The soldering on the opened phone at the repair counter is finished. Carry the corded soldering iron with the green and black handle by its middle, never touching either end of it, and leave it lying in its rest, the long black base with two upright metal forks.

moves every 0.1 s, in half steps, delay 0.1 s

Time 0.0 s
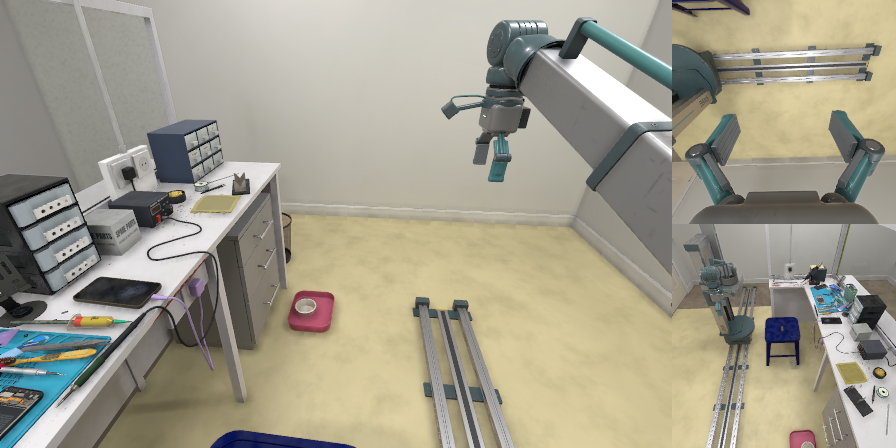C528 R572549407500600500511500599096e574501383

hold
B500499501
B500497505
B500493510
B500489515
B500485520
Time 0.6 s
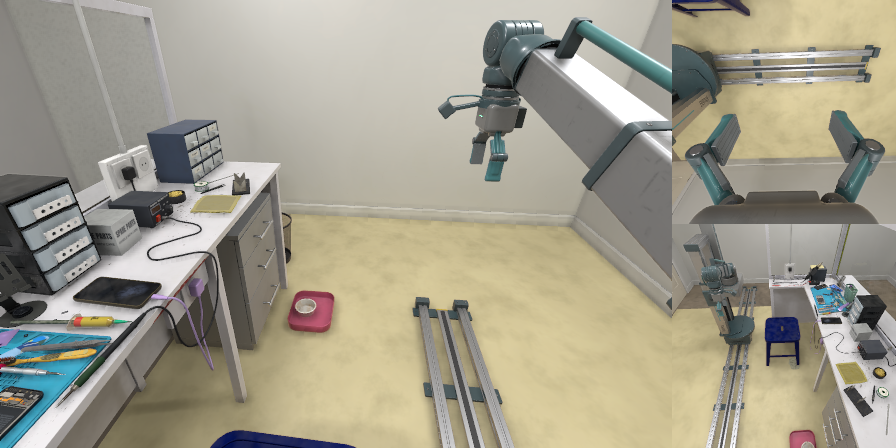C528 R570549407500600500510500600096e572501384

B499481525
B499477530
B499473535
B498469539
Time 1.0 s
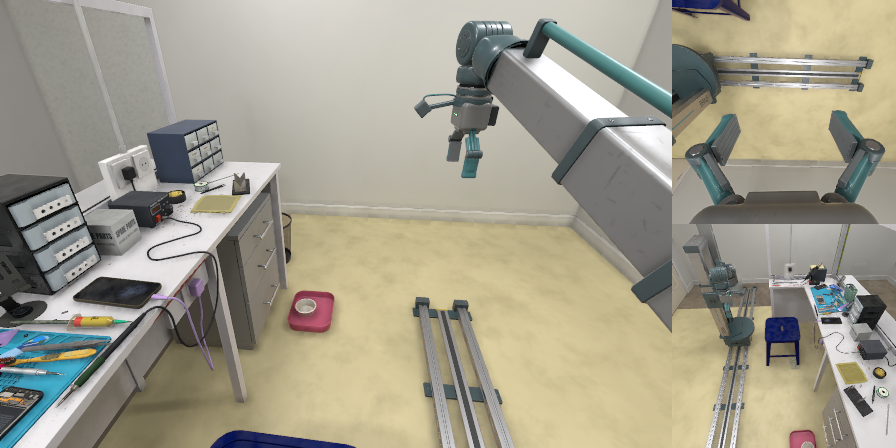C528 R559549413500600500503500600096e562501389

B496465543
B494461548
B492456552
B490452555
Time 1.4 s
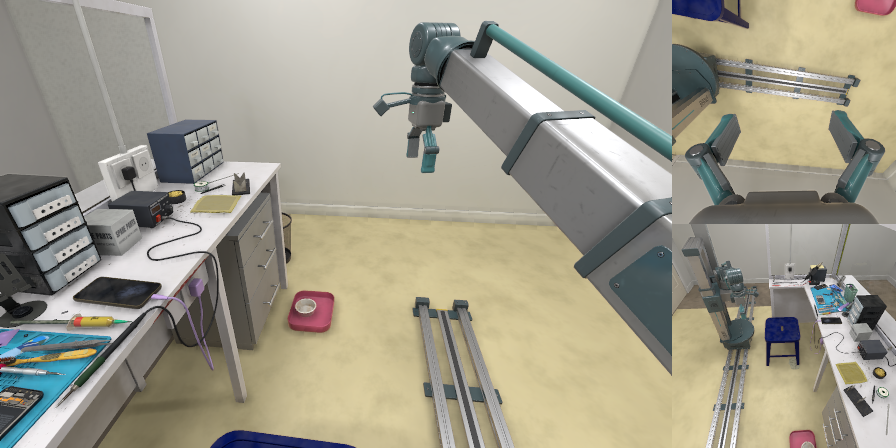C528 R538549420500600500491500600096e545501398

B487449558
B484446562
B481442565
B477440567
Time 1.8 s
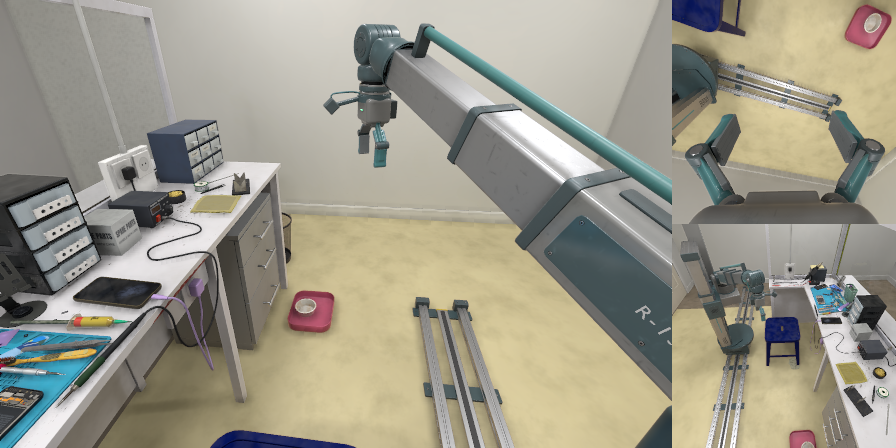C528 R513549429500600500474500597096e522501408

B472438569
B468437571
B463437572
B459437573
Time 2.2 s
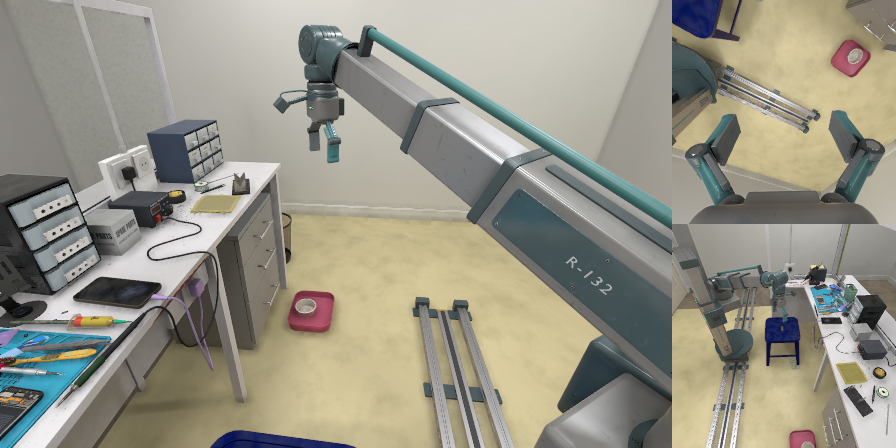C528 R485549436500600500455500589096e499501417

B455438575
B451440576
B448442575
B445445575
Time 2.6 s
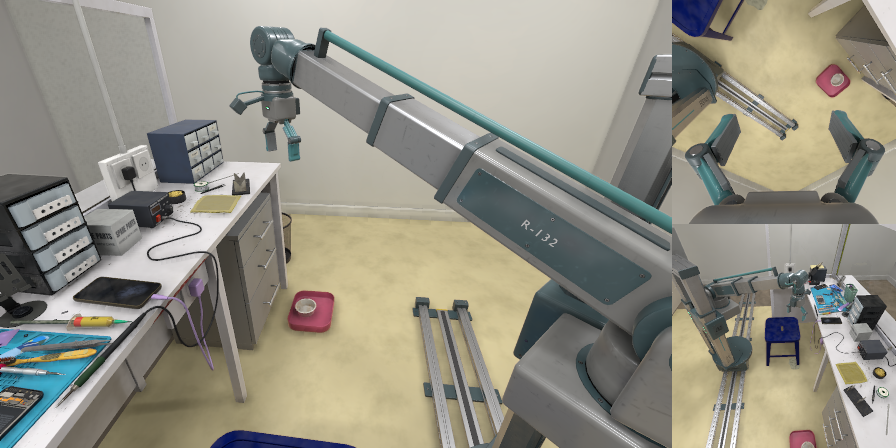C528 R462549439500600500437500578096e480501423

B442449575
B441454574
B440458572
B440462570
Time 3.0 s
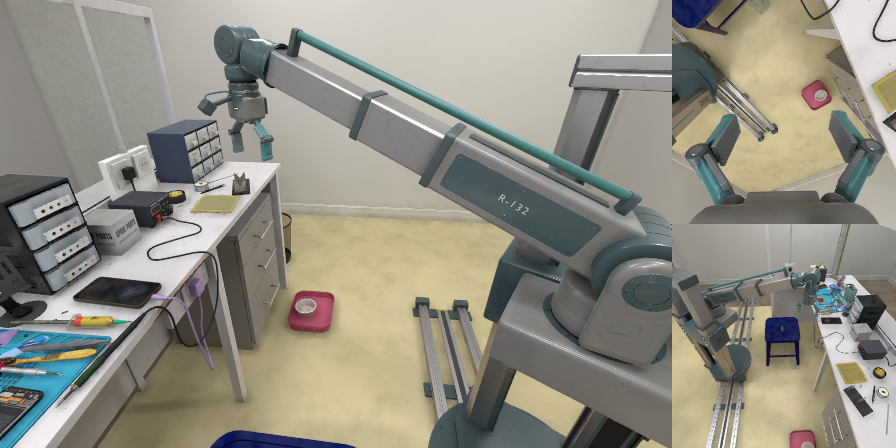C528 R445549436500600500422500562096e466501425

B440467569
B442472567
B445476564
B447480561
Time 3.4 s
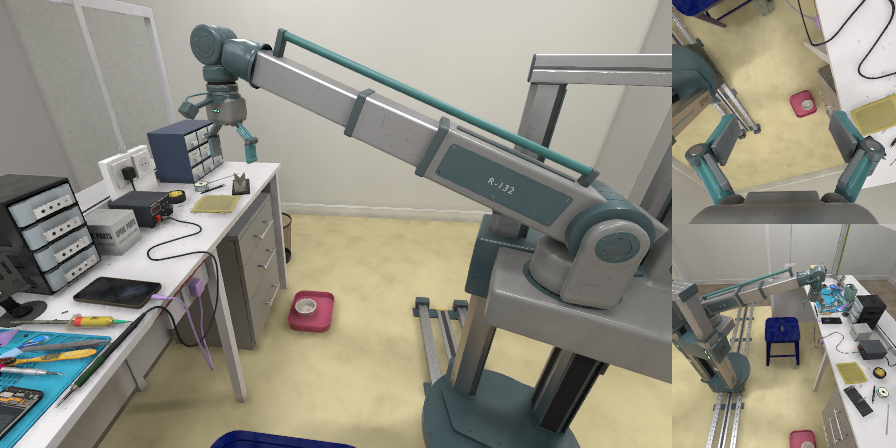C528 R437549430500600500411500545096e459501423

B450484558
B453487555
B457490551
B461493547
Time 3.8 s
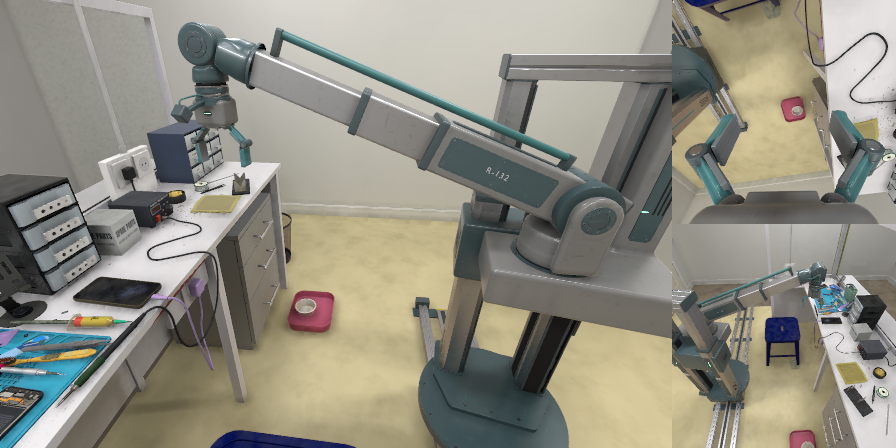C528 R435549421500600500404500529096e458501418

B465495543
B469496539
B473498534
B477499529
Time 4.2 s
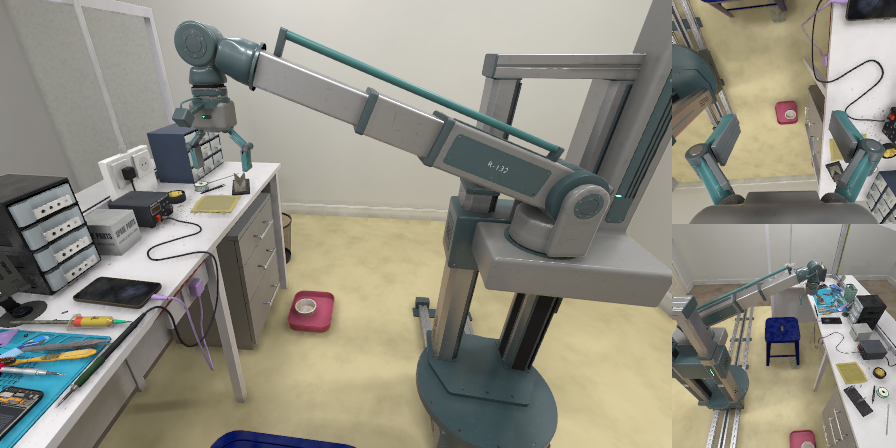C528 R437549412500600500401500517096e460501412

B481499525
B485500520
B489500515
B493500509
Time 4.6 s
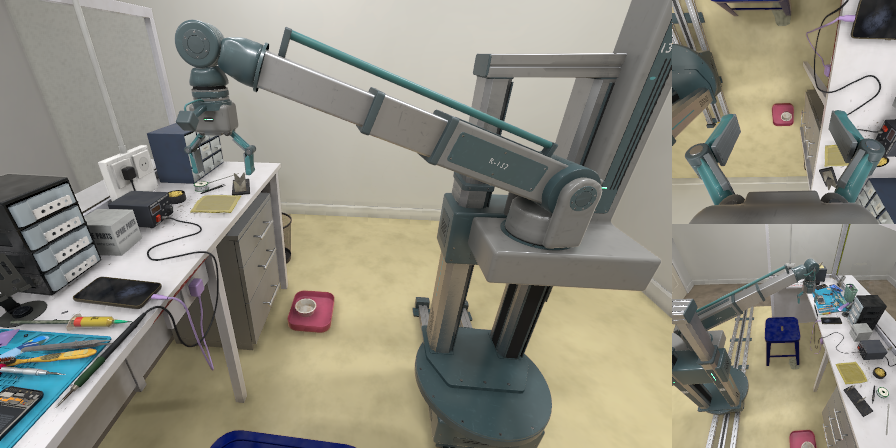C528 R440549407500600500400500509096e463501409

hold
hold
hold
hold
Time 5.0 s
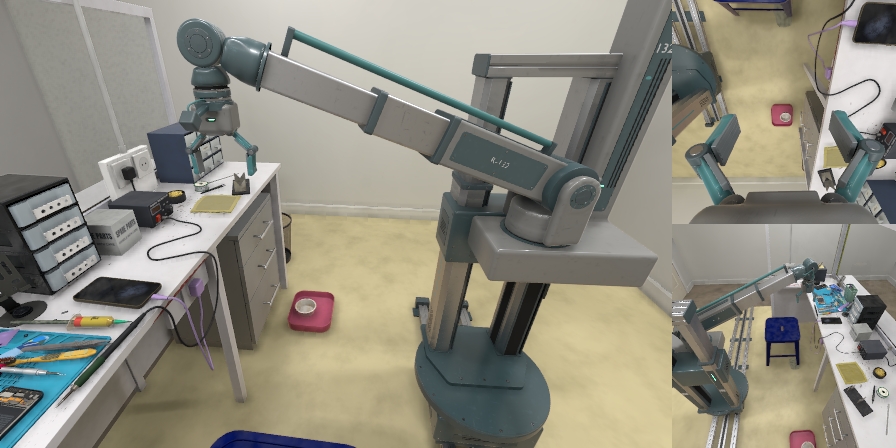C528 R441549406500600500400500508096e464501408

hold
hold
R492508492500500500460
R485518481500500500460
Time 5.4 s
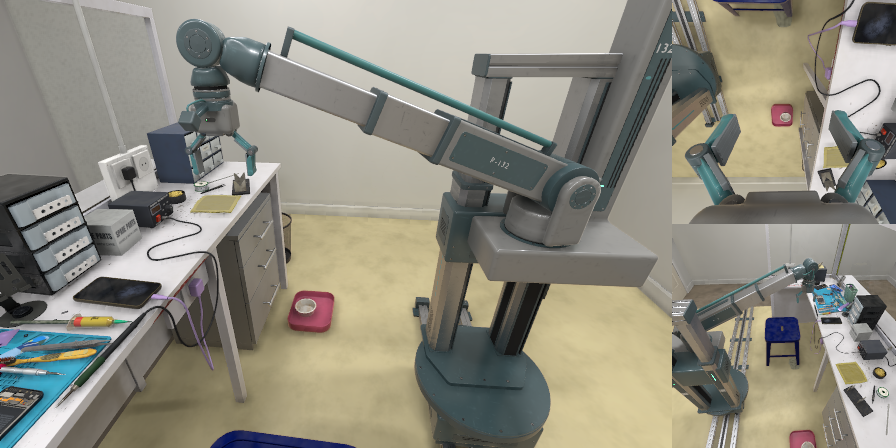C528 R440549406500600500400500508096e464501408

R466536459500502500460
R448554440500502500460
R435568421500504500460
R425578412500504500461
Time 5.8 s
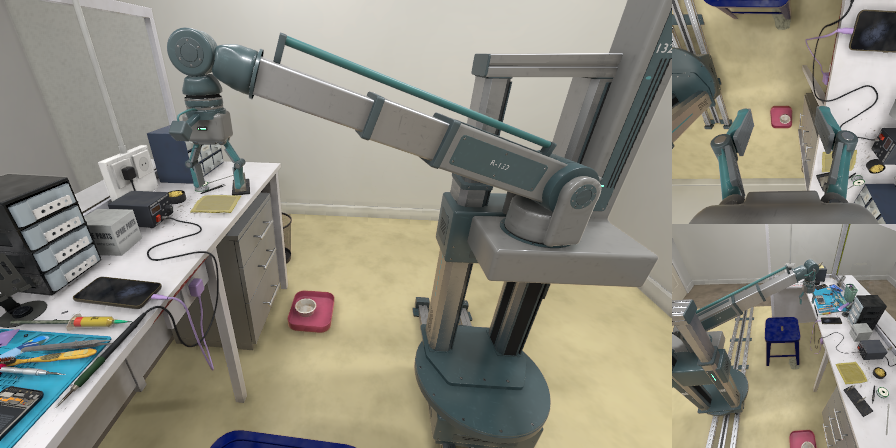C528 R436553401500600500400500508063e460505404

R421584405
R419586404500504500500
R419586402
R419586404499504502500
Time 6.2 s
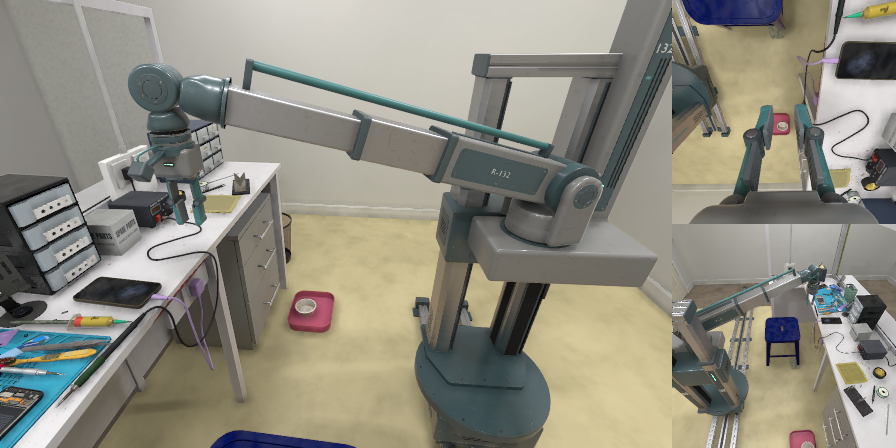C528 R425566387500600500401500510024e448515391

R419586402
R419586402499504502500
R419586402498504499500
R419586404
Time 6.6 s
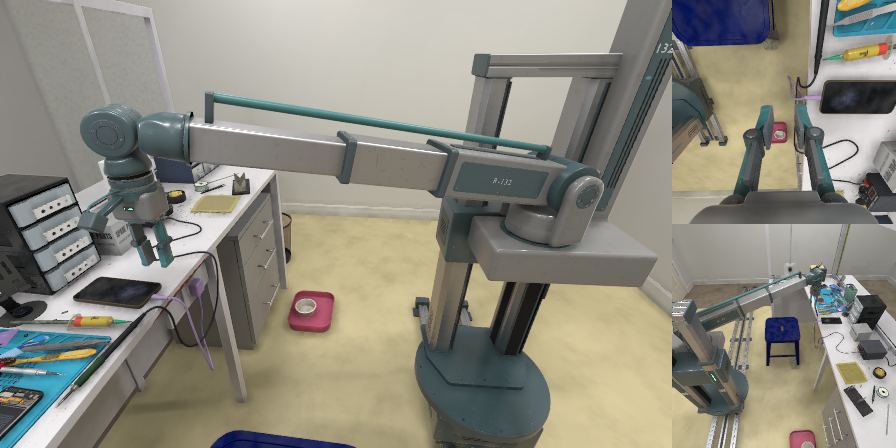C528 R412579372500600500401500512024e436527377

R422582407498504499500
R429576413
R444560432
R460544451499502502500
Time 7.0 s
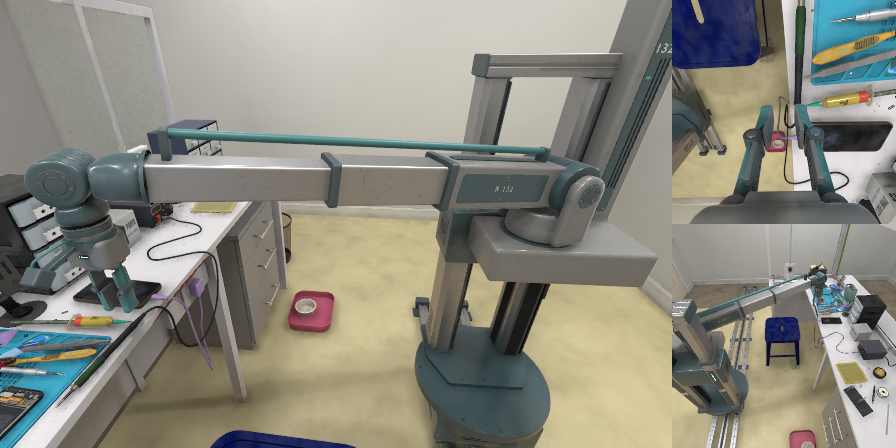C528 R401591359501600500401501514024e423538364

R477524473
hold
R495504495
hold
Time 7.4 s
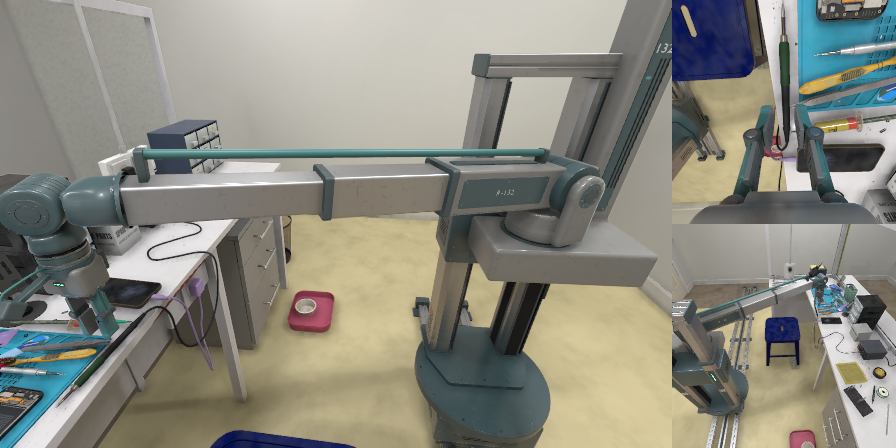C528 R395598351500600500401500515024e419543359

hold
hold
R502510501500500500496
R502520499
R503536497
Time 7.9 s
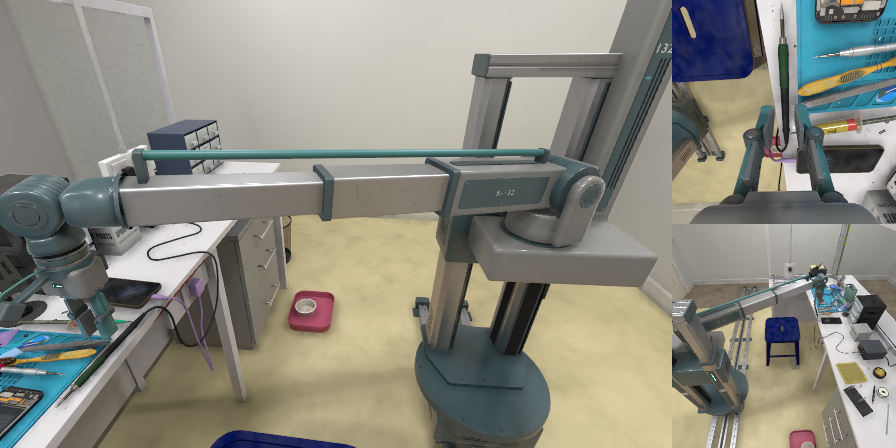C528 R395598350500600500401500515024e419543358

R503546497
R503548497
R501546498
R501538498
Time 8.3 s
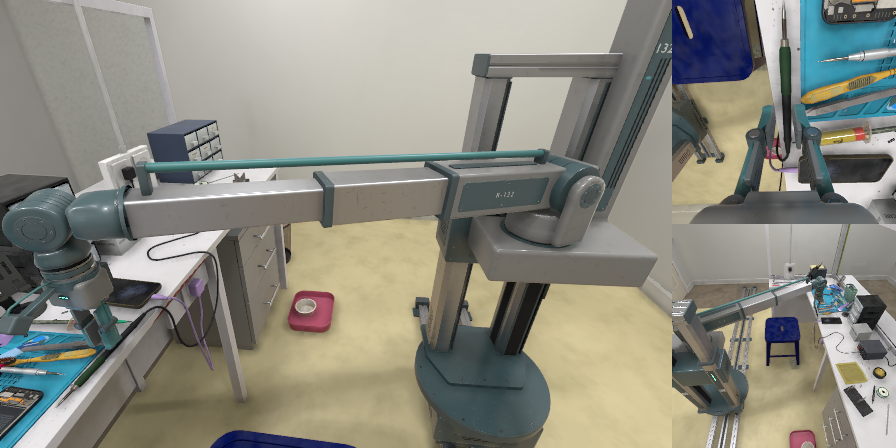C528 R395604350500600500401500515020e419549358

R500530500
R500520500
hold
hold
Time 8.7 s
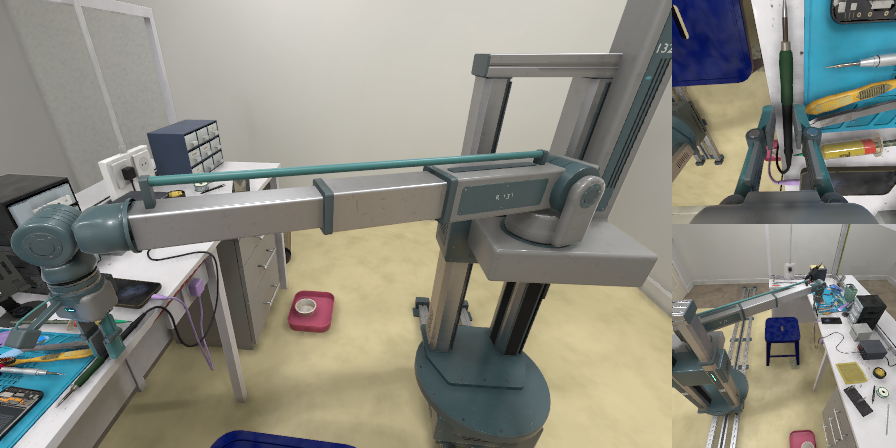C528 R395609350500600500401500515020e419553358

R500502500500500500480
hold
hold
hold
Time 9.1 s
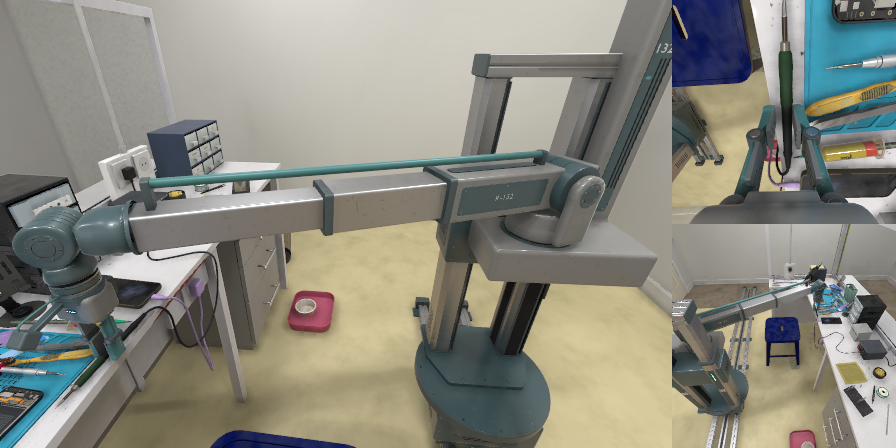C528 R395610350500600500401500515016e419554358

hold
hold
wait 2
R500490500
R500474500
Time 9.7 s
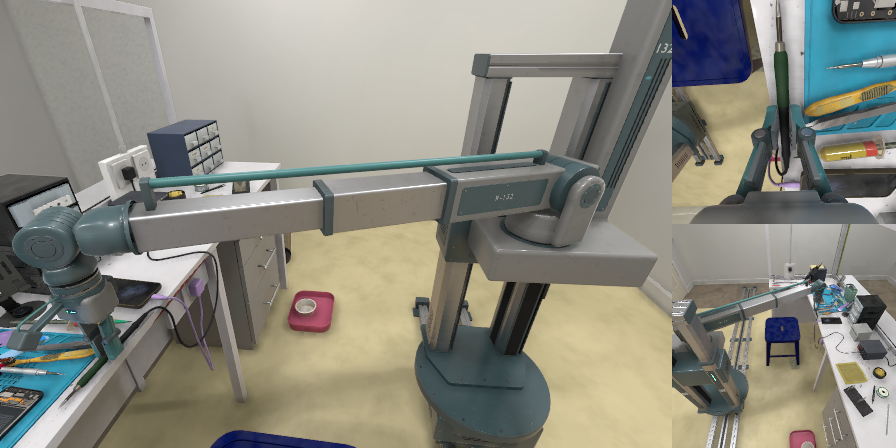C528 R395610350500600500401500515011e419554358

R501446504
R503422511
R508406523
R512404532
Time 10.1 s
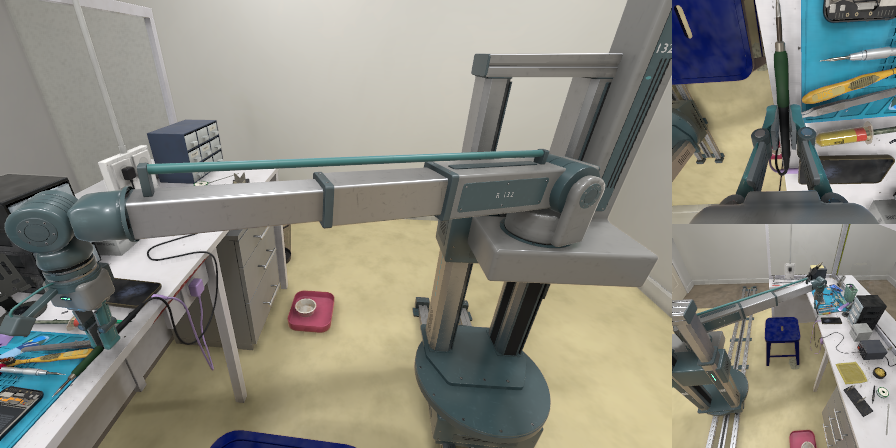C528 R395602351500600500401500515011e419548358

R512422532
R509444527
R504468516
R502484507
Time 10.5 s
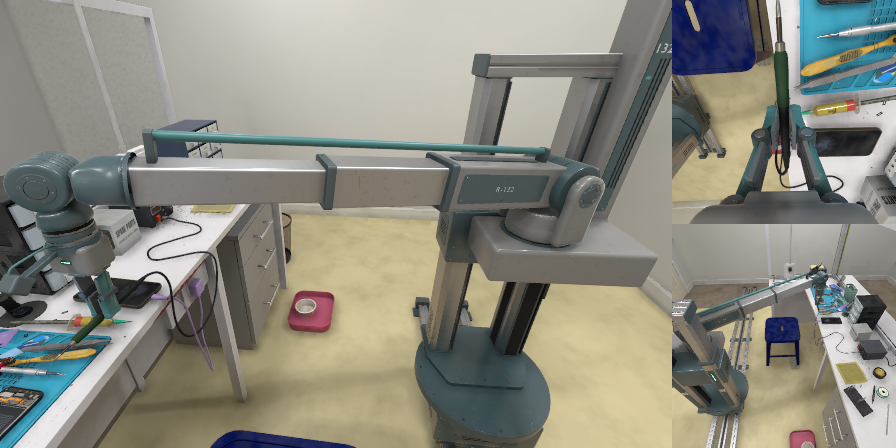C528 R397590355500600500401500515011e421537363

hold
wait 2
R503500513500506500500
R504500528500512500500
R508500558500524500500
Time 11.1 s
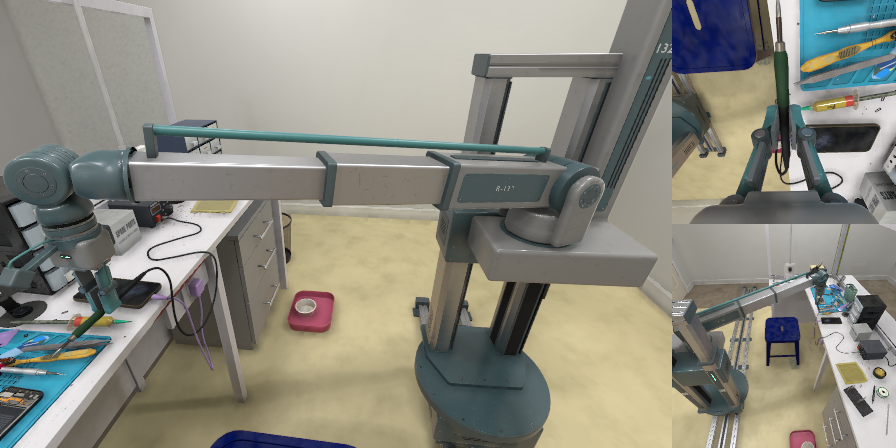C528 R397589356500600500401500516011e421535364

R512500582500534500500
R514500604500542500500
R517502617500548500500
R518502621501550498500
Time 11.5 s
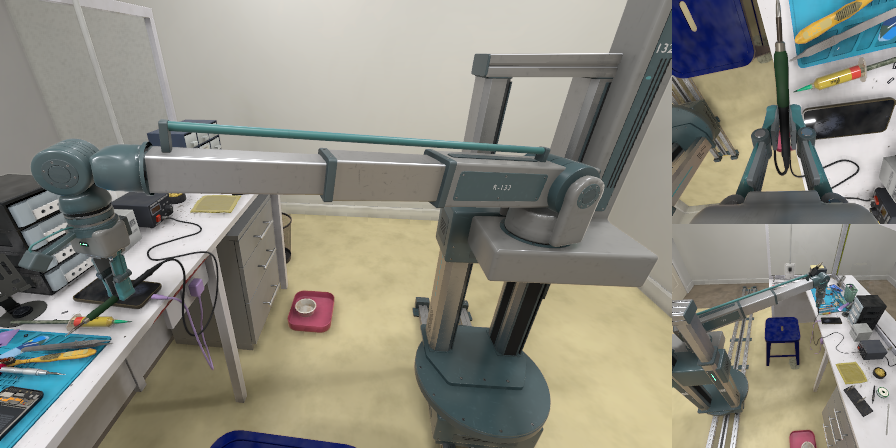C528 R399589367500600500405500530011e423535373

R519502624502552499500
R517500625502552499500
R517500623502552501500
R517500625500552500500
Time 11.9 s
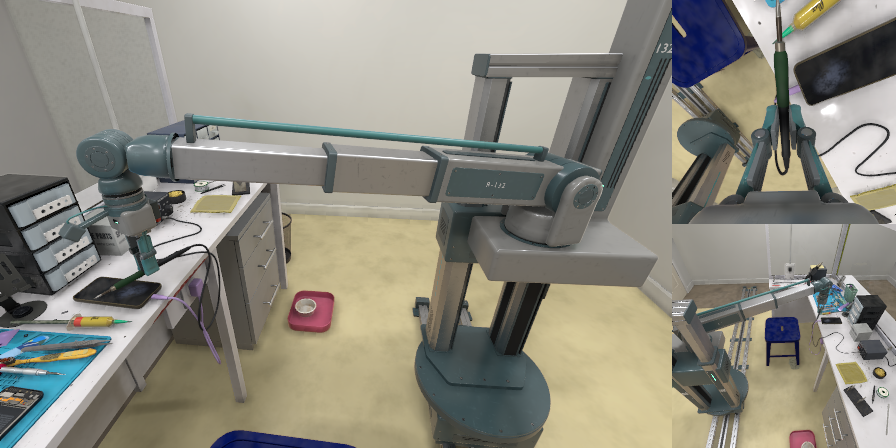C528 R401589386500600500417500555011e426535390

R517500625500552500500
R517500625500550500500
R515500625502550501500
R513500624502552501500
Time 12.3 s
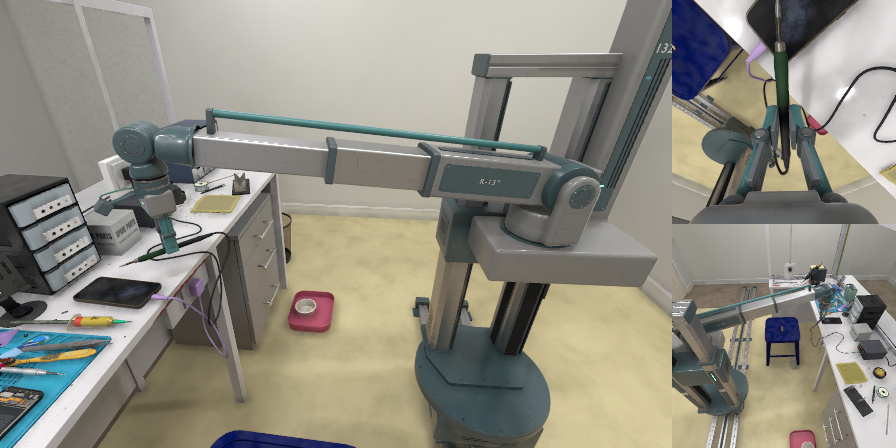C528 R404589405500600500435500576011e428536408

R513500624500552500500
R511498624500552500500
R510498626501552498500
R509498623501552498500
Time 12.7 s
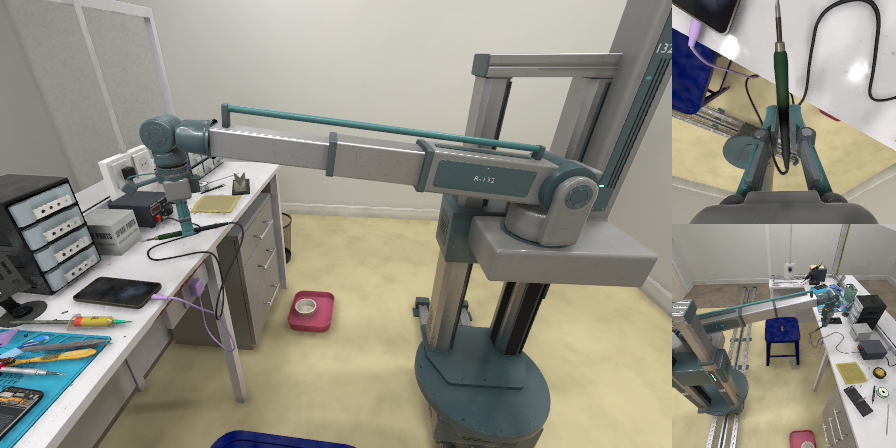C528 R406589425500600500459500591011e431536425

R506498624501552498500
R506496624502550501500
R504496626502550501500
R503496628502550501500
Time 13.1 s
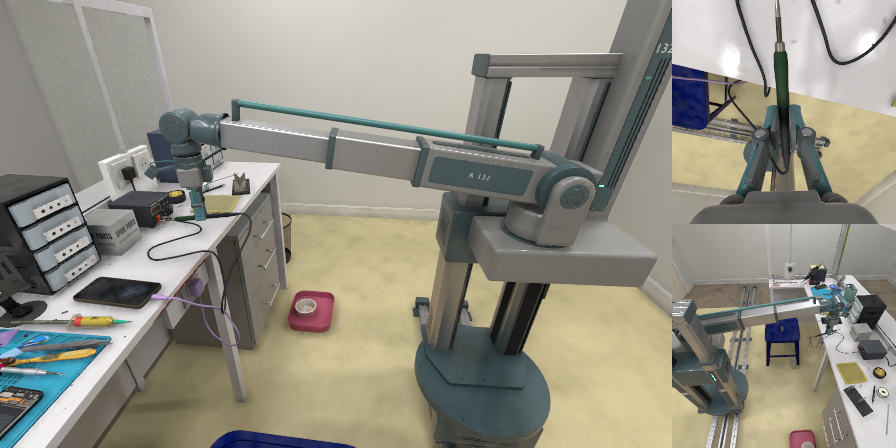C528 R407589444500600500486500599011e431535442

R503496630500552500500
R502494634500552500500
R500494633500552500500
R498492632500550500500
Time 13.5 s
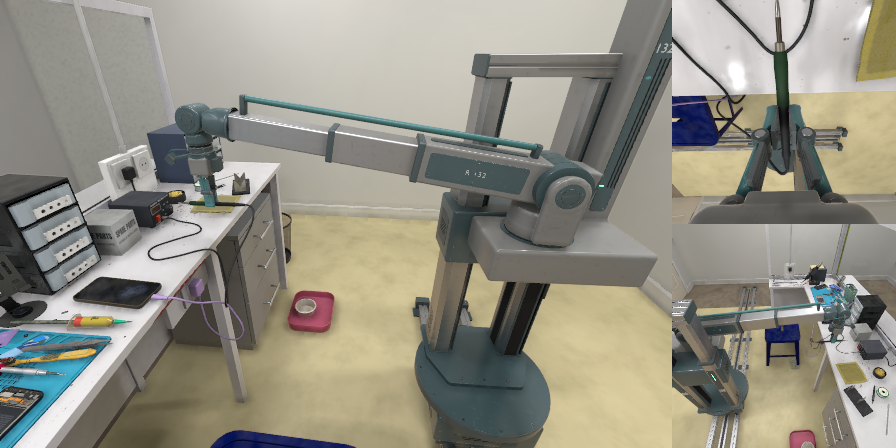C528 R407588464500600500513500599011e431535460

R497492634502552501500
R496492634502552501500
R496492634502552501500
R494492633500550500500
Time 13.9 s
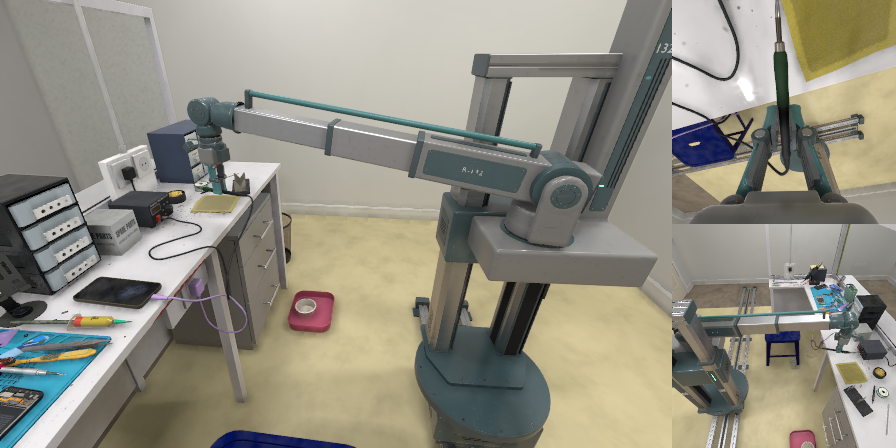C528 R406587485500600500540500592011e430534478

R491492635500550500500
R489490634500550500500
R487490634500552500500
R489490634500552500500
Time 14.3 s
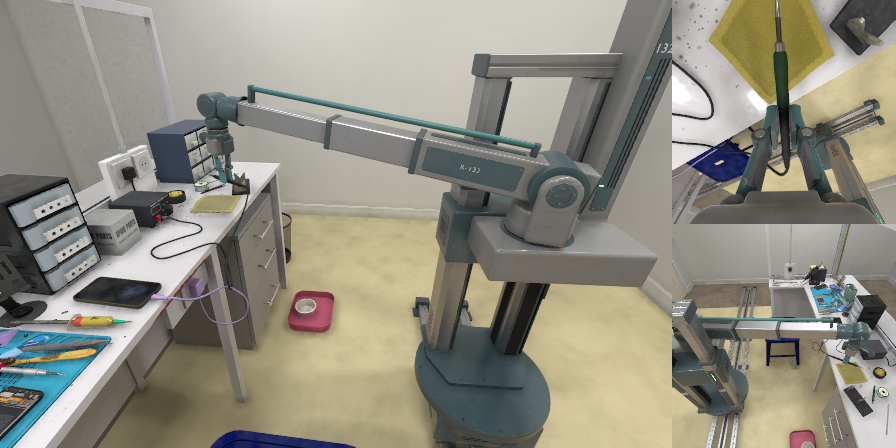C528 R405586506500600500563500577011e428533497

R487490634500552500500
R487490634500552500500
R486490629502550501500
R491492597502536501500
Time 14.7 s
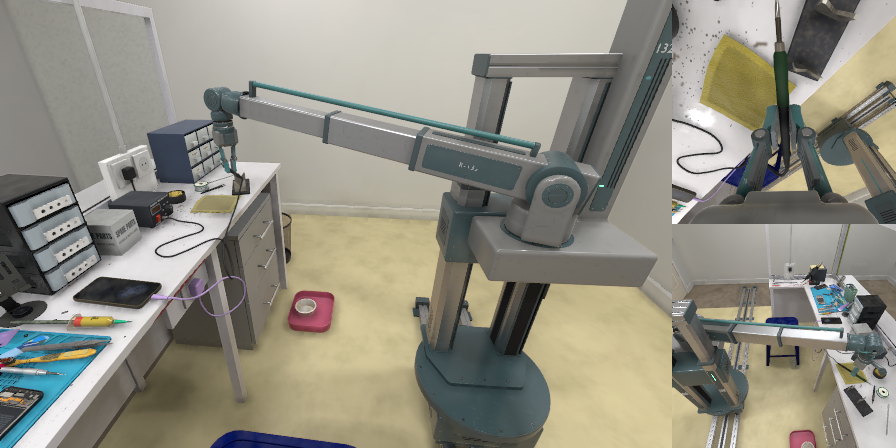C528 R403585526500600500582500557011e425531516

R494494559
R497498524500508500500
hold
R501500502500502500500
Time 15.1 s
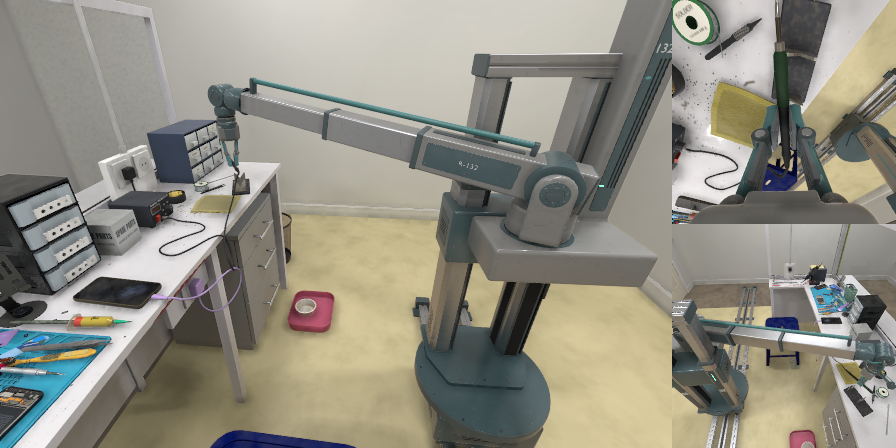C528 R401584538500600500590500543011e424530527

hold
hold
hold
B499500500
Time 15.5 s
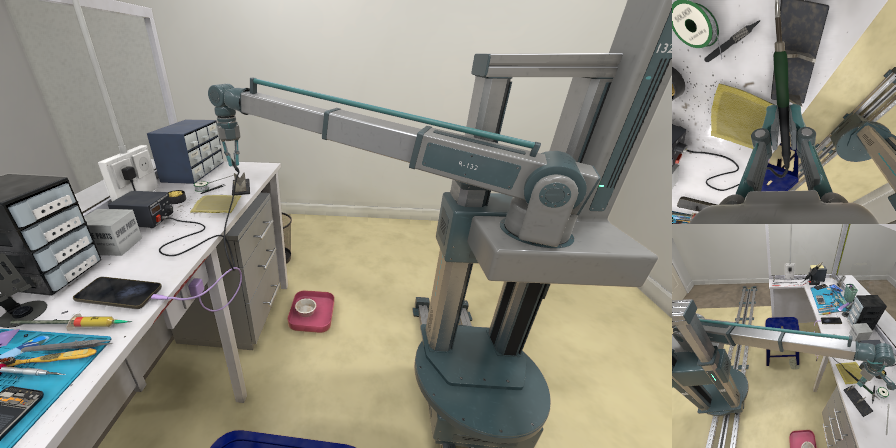C528 R402584539500600500591500542011e424530527

B491500500
B477501500
B467501500
R501500504498500499500 B469501500
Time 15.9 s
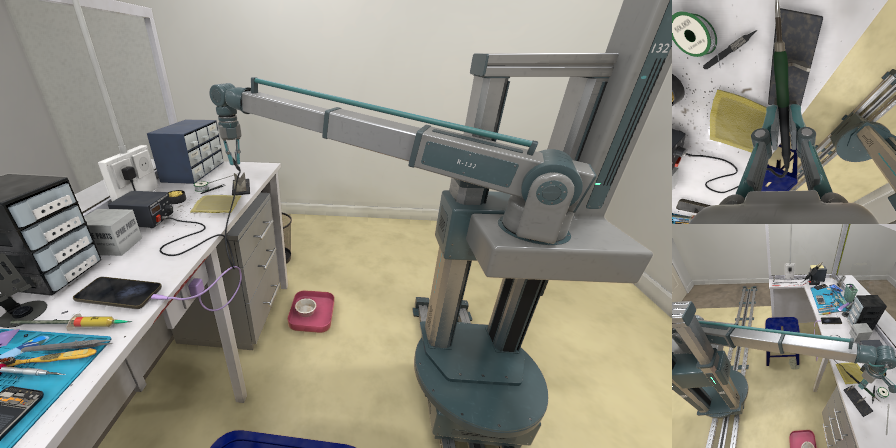C528 R402584544500600501591500542011e424530531

B483501500
hold
hold
hold
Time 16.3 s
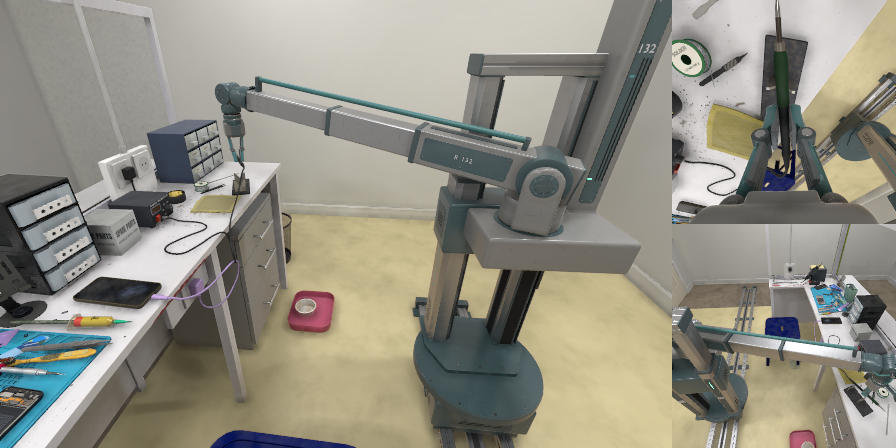C528 R403583551500600500591500542011e425530540

hold
hold
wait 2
R499508496502504501500
R500518492504512501500
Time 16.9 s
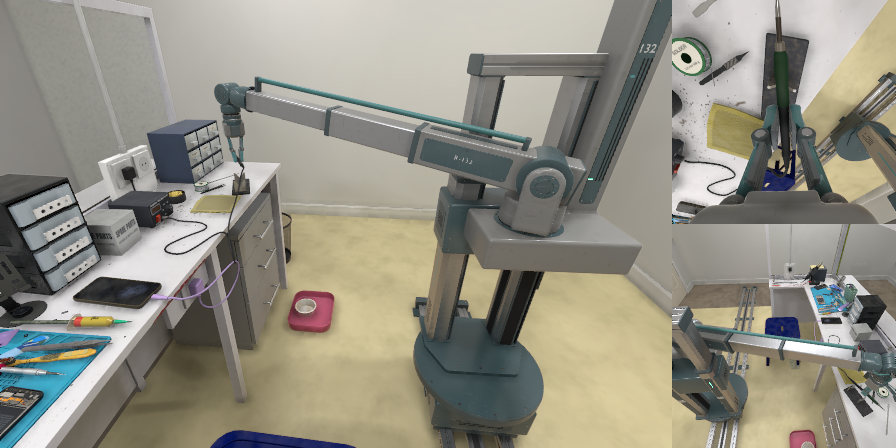C528 R403584551500600500591500542011e425530539

R500536484510522503500
R500552479513530506500
R500562479513528506500
R499564483509522505500
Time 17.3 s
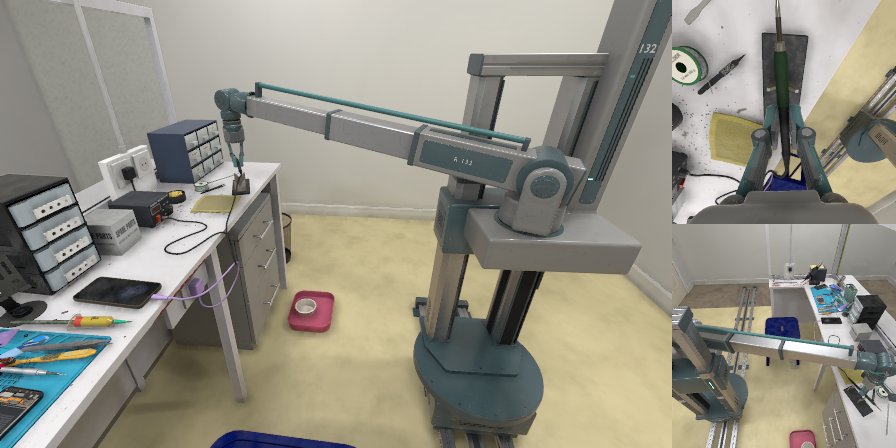C528 R403589548499600505595500532011e426534535

R499556489
R500544494
R501536498
R500526500
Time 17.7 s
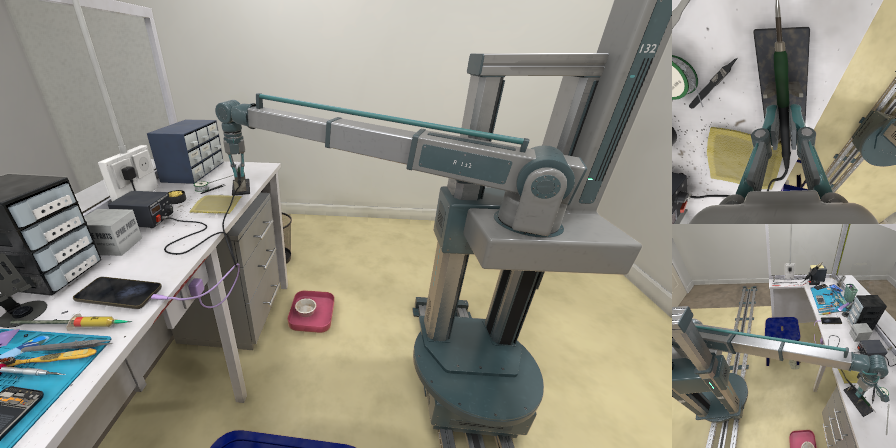C528 R403598547498600508597500525011e427542531

R500518500
hold
R500504500
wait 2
R500504500500500500517
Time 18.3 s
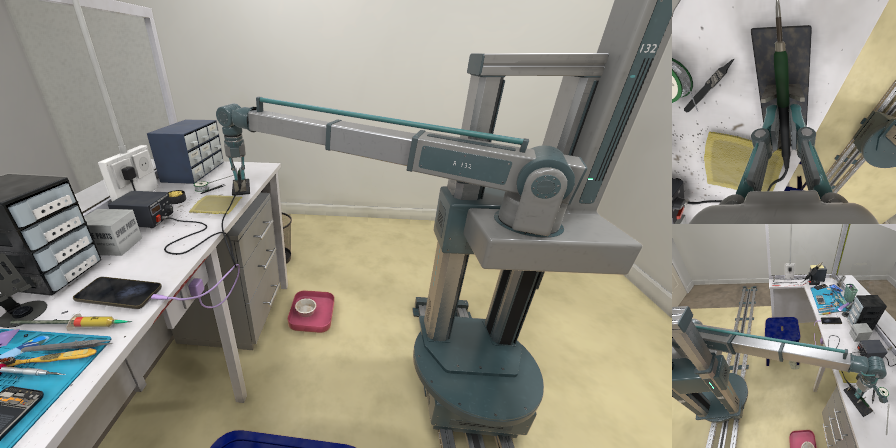C528 R403600547497600508597500525011e427545531

hold
hold
hold
hold
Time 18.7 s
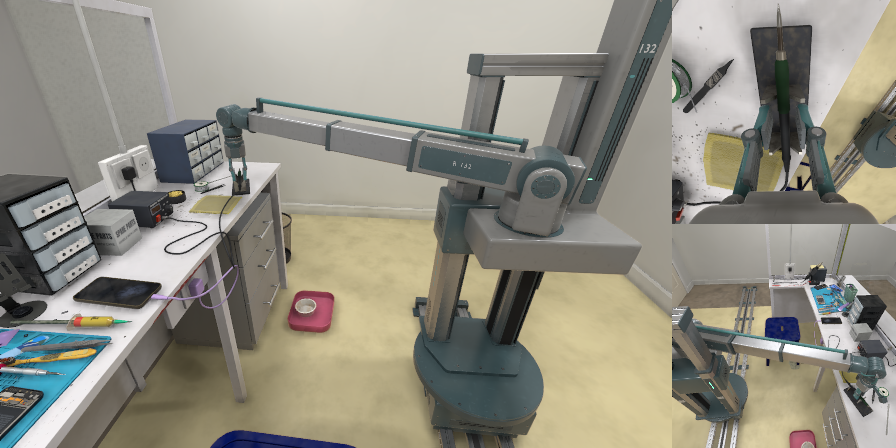C528 R403601547497600508597500524028e427546531

hold
R500494500
R500482500
R501458498
